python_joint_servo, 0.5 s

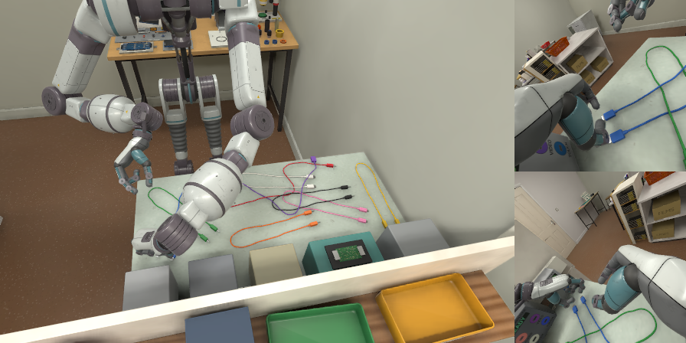R joints 10 41 -39 138 -31 -86 153, 508 -194 137, 82 32 -47, 26 -95 -18, 16, tips 21 32 153, 23 83 155, 8 54 93. L joints 67 2 -56 54 79 -81 -76, 705 -164 27, -3 1 -100, 41 91 0, 14, tips 24 -34 133, 26 -83 135, 8 -54 93. Torso joints 536. Base. Camera 1180 28 943, -63 17 -76, 21 98 4
right.servo_j([0.166, 0.714, -0.688, 2.404, -0.541, -1.502, 2.668])
right.gripper.move(0.016)
right.move_thumb(0.021, 0.032, 0.153)
right.move_index(0.023, 0.083, 0.155)
right.move_middle(0.008, 0.054, 0.093)
left.servo_j([1.177, 0.037, -0.985, 0.940, 1.382, -1.410, -1.326])
left.gripper.move(0.014)
left.move_thumb(0.024, -0.034, 0.133)
left.move_index(0.026, -0.083, 0.135)
left.move_middle(0.008, -0.054, 0.093)
torso.move(0.536)
base.move(0.000, 0.000, 0.000)

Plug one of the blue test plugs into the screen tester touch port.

right.servo_j([0.167, 0.713, -0.689, 2.405, -0.542, -1.502, 2.667])
right.move_index(0.022, 0.083, 0.155)
left.servo_j([1.204, -0.031, -0.982, 0.782, 1.384, -1.391, -1.418])
left.gripper.move(0.015)
left.move_thumb(0.024, -0.033, 0.133)
